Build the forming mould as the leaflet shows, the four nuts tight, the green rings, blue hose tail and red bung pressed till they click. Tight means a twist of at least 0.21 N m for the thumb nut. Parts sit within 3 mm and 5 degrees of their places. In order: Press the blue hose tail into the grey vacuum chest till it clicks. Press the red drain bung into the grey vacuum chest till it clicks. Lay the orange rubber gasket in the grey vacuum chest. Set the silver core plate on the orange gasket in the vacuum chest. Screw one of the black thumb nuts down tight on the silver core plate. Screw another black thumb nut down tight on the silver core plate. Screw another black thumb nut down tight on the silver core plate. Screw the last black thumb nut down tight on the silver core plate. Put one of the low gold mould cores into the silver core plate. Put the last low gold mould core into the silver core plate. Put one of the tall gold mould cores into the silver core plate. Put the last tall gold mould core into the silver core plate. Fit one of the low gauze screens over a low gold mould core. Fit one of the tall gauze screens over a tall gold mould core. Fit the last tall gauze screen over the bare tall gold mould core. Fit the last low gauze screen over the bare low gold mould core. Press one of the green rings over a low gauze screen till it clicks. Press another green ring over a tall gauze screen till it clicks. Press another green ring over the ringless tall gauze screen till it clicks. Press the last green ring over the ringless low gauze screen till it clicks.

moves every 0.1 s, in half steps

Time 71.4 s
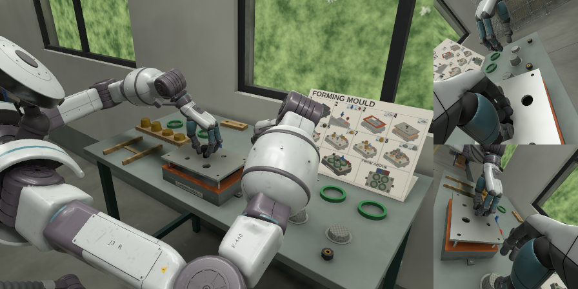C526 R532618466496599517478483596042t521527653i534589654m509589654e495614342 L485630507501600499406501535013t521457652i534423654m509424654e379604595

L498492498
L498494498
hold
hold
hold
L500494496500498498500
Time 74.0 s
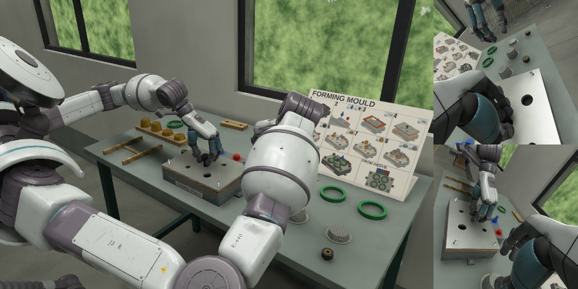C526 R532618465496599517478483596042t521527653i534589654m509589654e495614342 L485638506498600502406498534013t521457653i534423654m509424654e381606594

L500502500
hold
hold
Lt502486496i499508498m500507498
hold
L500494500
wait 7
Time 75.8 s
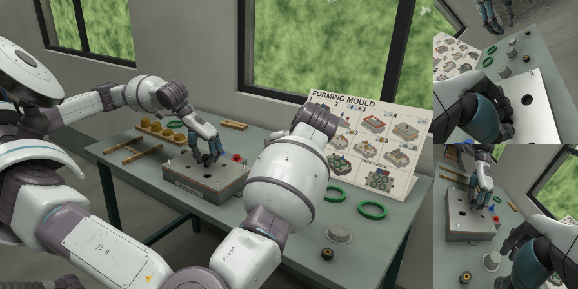C526 R542622450499599514488486598042t521527653i534589654m509589654e490612334 L485639506499600502406498534014t522458653i534423654m509424655e380607594

R569532392490530499500 L500496500i500499500m500499500
R568534390488534499500 L498478500t500502500i500497500m500497500
R571536392488536501500 L498456500t500508499i500493500m500493499
R569538392488534501500 L500432500t500513500i499489500m500491499
R567542394488530501500 L496426504500498500500t500505500i499496500m500499499
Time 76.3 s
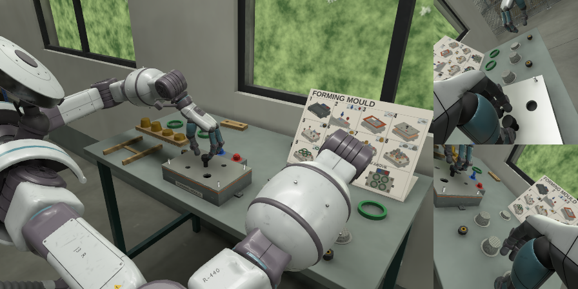C526 R560632421500600505517496598042t521527653i534589654m509589654e479606321 L485629506499600501406499533034t522468653i534413654m509414654e381603594

R558546409492522499500 L485442530500490500500t500503500i500498500m500499500e477464511
R548550426494516499500 L470466560500482500500t500503500i500498500m500498500e448474524
R531544452494512499500 L456490593500472500500t500505500i500495500m500495500e419490535
R517532476496508500500 L446508611498464500500i500497500e402504539
R505518493 L441524619498454500500e392510538
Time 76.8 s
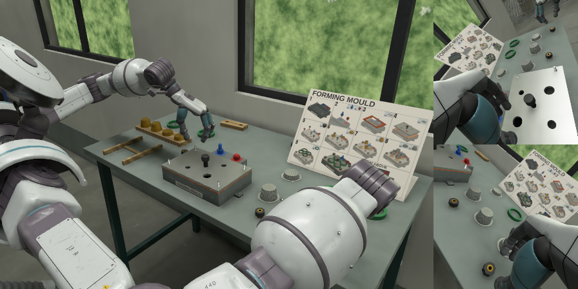C526 R569642407500600501529499596042t521527653i534589654m509589654e475603317 L475624526500600500401500511042t522472653i534409654m509411654e366599600

L441534619500448500500i500502500e395512532
L444540615500448500500e404514523
L448548608500454502500e409518518
L454554594500464502500e421522513
L464554576502472500500e433522509
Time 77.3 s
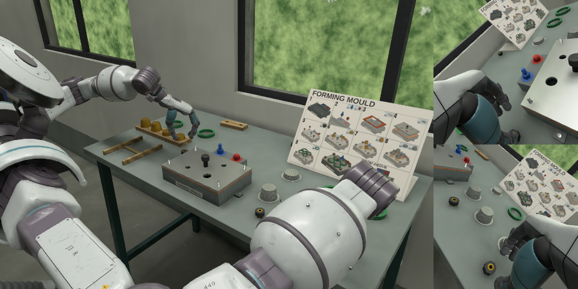C526 R569642407500600500529500596042t521527653i534589654m509589654e475603317 L462636553500600499404500472041t522473653i534411654m509411654e341603606

L477548549502482500500
R502500498 L489538525502490502500
L497522508
hold
L500500500
hold
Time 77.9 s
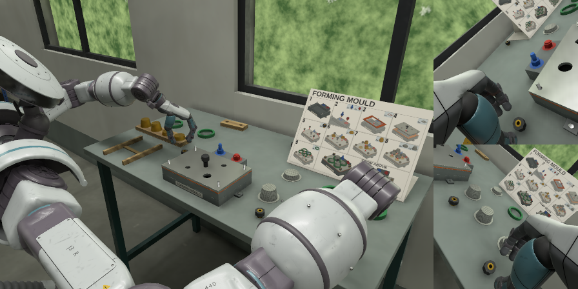C526 R569643407500600500529500596042t521527653i534589654m509589654e475603317 L460642558500600500406500466041t522473653i534411654m509411654e335607607

R498502502
R493514507
R487530511
R485536514
R485536514
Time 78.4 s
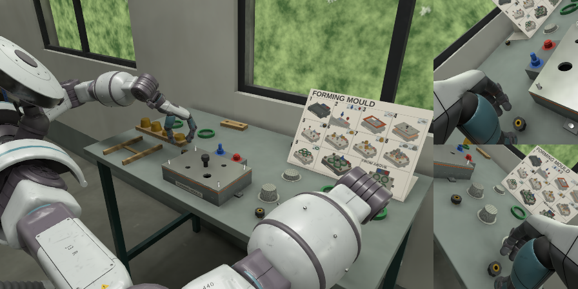C526 R567647409500600500529500596042t521527653i534589654m509589654e474602316 L460642558500600500406500466041t522473653i534411654m509411654e335607607

R491536509
R494538505
R500532502
R500526500
R500514500
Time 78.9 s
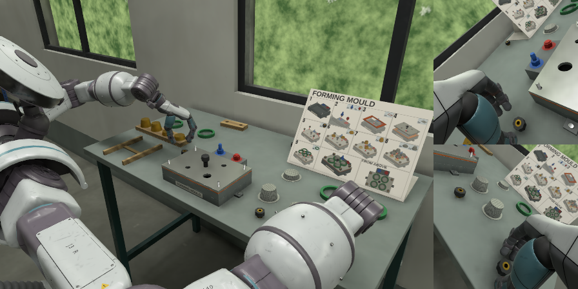C526 R566656410500600500529500596042t521527653i534589654m509589654e473602316 L460642558500600500406500466041t522473653i534411654m509411654e335607607

hold
hold
Rt500503500i500497500m500497500
Rt500505500i500496500m500495500
Ri500496500
Rt500504500i500496500m500495500
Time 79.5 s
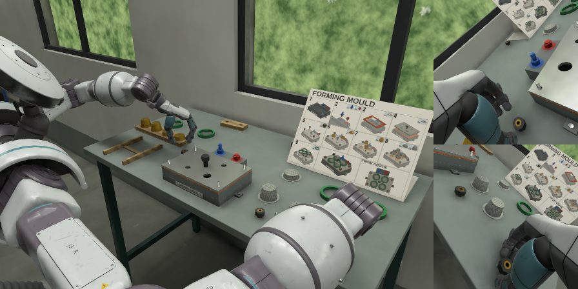C526 R566656410500600500529500596034t521531653i533585654m509585654e473602316 L460642558500600500406500466041t522473653i534411654m509411654e335607607

Rt500503500i500496500m500495500
Rt500503500i500496500m500495500
Rt500504500i500495500m500495500
Rt500504500i500495500m500495500
Rt500499500i500495500m501500500
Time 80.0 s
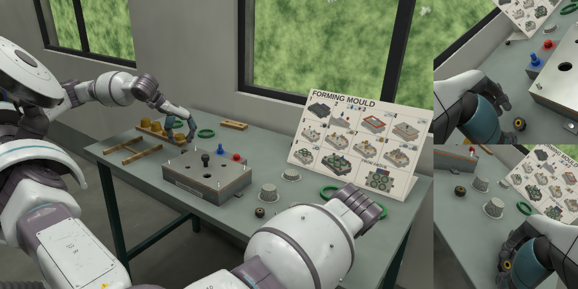C526 R566656410500600500529500596023t522535653i534579655m509578655e473602316 L460642558500600500406500466041t522473653i534411654m509411654e335607607

Rt500501500i500499500m500499500
Rt501514496i499495498m500494497
Rt503528491i498490496m499487495
Ri498489496
Rt502525492i498488496m499487495
